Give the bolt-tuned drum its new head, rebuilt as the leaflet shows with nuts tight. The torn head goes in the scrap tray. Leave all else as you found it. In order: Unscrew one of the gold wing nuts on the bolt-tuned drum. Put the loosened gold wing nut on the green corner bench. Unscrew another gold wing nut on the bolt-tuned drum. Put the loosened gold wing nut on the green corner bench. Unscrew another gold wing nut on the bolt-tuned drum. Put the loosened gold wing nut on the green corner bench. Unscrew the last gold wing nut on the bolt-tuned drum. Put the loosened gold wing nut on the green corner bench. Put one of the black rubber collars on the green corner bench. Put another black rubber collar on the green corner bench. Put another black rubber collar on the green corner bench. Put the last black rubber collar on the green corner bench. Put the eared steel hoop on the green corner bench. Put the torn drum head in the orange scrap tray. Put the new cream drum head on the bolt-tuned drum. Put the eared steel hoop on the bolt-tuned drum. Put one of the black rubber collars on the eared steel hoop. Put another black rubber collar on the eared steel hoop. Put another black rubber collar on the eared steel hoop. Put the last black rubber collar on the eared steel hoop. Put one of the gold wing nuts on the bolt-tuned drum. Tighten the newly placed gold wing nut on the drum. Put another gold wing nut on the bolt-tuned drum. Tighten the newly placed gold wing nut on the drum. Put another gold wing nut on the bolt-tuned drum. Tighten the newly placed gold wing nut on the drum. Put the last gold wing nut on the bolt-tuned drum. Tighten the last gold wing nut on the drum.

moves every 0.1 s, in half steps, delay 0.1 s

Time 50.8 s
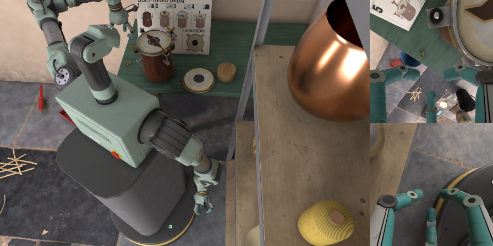C558 R511876337502591458406515530036t500474646i522513647m478513647e517754346 L420708512500600500582500442043t500530633i526485632m474485632e358645482

L615466430500574500500
L618480427498574501500
L618490427500574500500
L618492427499572498500
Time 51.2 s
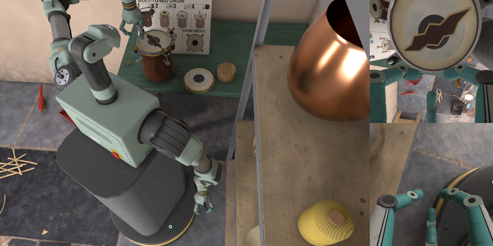C558 R511876337501591458406515530036t500474646i522513647m478513647e517754346 L440702500499600500548501412043t500530633i526485632m474485632e374639485

L616494427499572498500
L611494431499568498500
L599498438500562500500
L578506450500550500500
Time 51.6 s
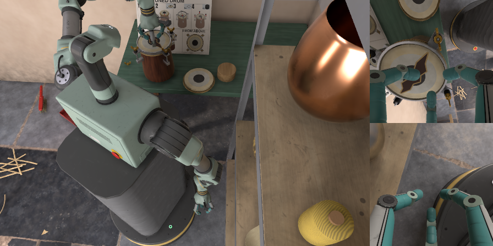C558 R511876337501591458406515530036t500474646i522513647m478513647e517754346 L460702488500600500507500400043t500530633i526485632m474485632e392636487

L551516466499534498500
L529518481499520498500
hold
hold
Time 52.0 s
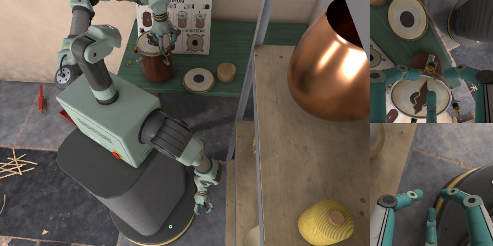C558 R511876337501591458406515530036t500474646i522513647m478513647e517754346 L470705482500600500486500401043t500530633i526485632m474485632e400637487

hold
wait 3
L497498497
hold
hold
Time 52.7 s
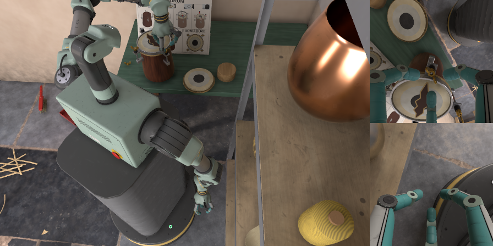C558 R511876337501591458406515530036t500474646i522513647m478513647e517754346 L470705482500600500486500401043t500530633i526485632m474485632e400637487

L497498499
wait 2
L499512498t500494500i493504501m507504501
L499526498t500491500i490506501m510505501
L499538498t500487500i490506500m510506500
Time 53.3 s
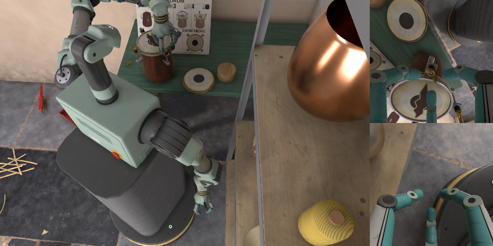C558 R511876337501591458406515530036t500474646i522513647m478513647e517754346 L470707482500600500486500401033t500525633i521488633m479488633e400638487

L500534500t500490500i490505500m510505500
L499522503t500492499i495503499m505503499
L500508504t500499500i496502500m504502500
Lt500503500i499501499m501501499
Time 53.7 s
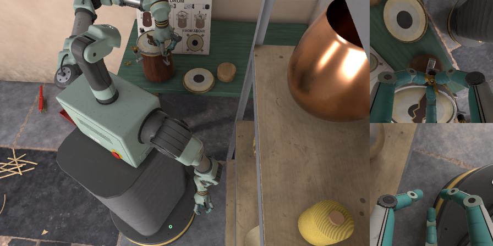C558 R511876337501591458406515530036t500474646i522513647m478513647e517754346 L470712483500600500486500401014t500515633i513492633m487492633e400641488

L499500503500494500500t500499498i494504496m506504496
L498500501500452500500t500493495i490506492m510506492
L496498500500406500500t500490494i487508490m513507490
L495496498500370500500t500491494m510506492
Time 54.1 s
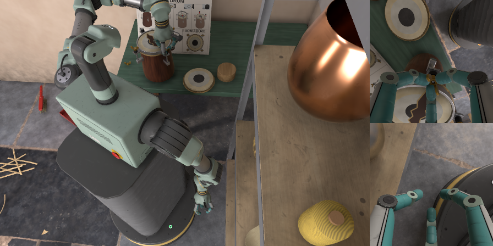C558 R511876337501591458406515530036t500474646i522513647m478513647e517754346 L470712483500600500510500400010t500516632i510495631m491493630e400642489

L494496496500358500500t500490494m510508492
L494496496500356500500t500493496i491501495m504508496
L494496496500354500500i490500495m501512497
L495496491500354500500t500492495m498515497
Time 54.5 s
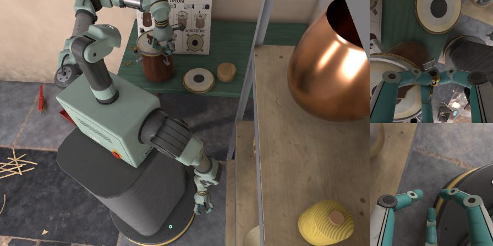C558 R511876337501591458406515530036t500474646i522513647m478513647e517754346 L469712483500600500581500441010t500517632i510498630m497488629e399645490

L497496491502354499500m497516497
L498496488500356500500t500493496i495500498m498512498
L500496487500356500500t500494496i497499499m497511498e505510502
L502498489500356500500i498498500m497510499e508514504
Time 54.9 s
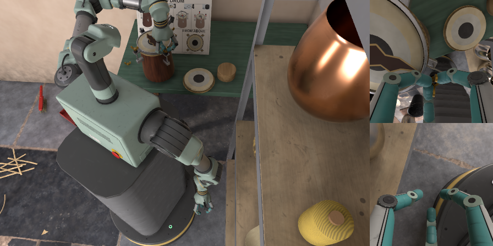C558 R511876337502591458406515530036t500474646i522513647m478513647e517754346 L468712483500600500597500525007t500517632i507496630m495491630e399648490

L503498490501356502500t500495497i499498500m496509499
L505498492500356500500t500496497i499500499m496508500
L508498493500356500500i500500499m496507500
L509498495500356500500
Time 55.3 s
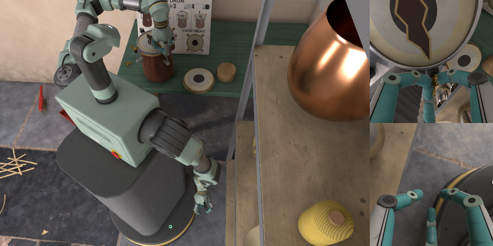C558 R511876337502591458406515530036t500474646i522513647m478513647e516754346 L468712482500600500543500590008t500517632i507496630m494491630e399651491

L509498497500356500500t500495497i499501499m496508500
L508498499500356500500t500493496i497501498m497509499
L509498501500356500500i496502498m498510499
R500498500 L508498504500356500500t500493495i497501498
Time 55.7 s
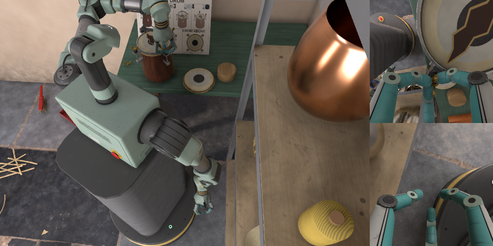C558 R511876336501591458406515530036t500474646i522513647m478513647e516754346 L469712481500600499459501591008t500517632i507496630m494491630e400656492

L506498504502356499500t500494496
L505498507503356501500i498500499m497510499
L503498508501364502500
L501498508500404500500t500495497m497509499
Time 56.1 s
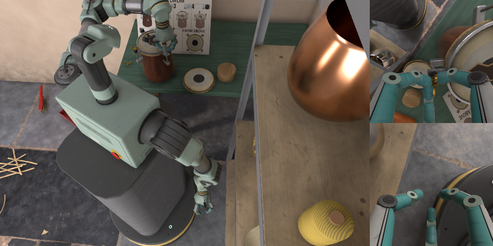C558 R511876336501591458406515530036t500474646i522513647m478513647e516754346 L470712481499600499404500529008t500517632i507496630m494491631e402660492

L500498506500450500500
Li499500499
hold
hold
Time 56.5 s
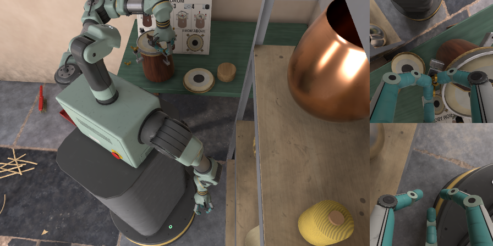C558 R511876337501591458406515530036t500474646i522513647m478513647e516754346 L471712482499600499400499507008t500517632i507496630m494491630e402662492

L496498506502502499500t500498499i499500500m499503500
L493498505502506499500t500501500i499500500m500501500
L491498505502508499500t500502500i501499500m498499500
L491498505500518500500t500503500i502499500m497499500
L492498503500556500500t500504500i503499500m495499500
